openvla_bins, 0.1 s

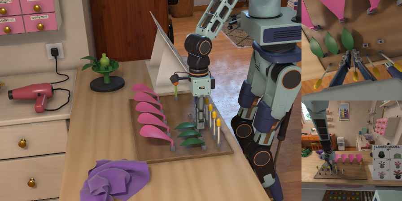R 171 77 1461, 7 90 42, -11 -42 90, 8. Base. Camera 1527, -7 -90 -42

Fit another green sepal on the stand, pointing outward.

127 120 124 128 128 128 0 128 128 128
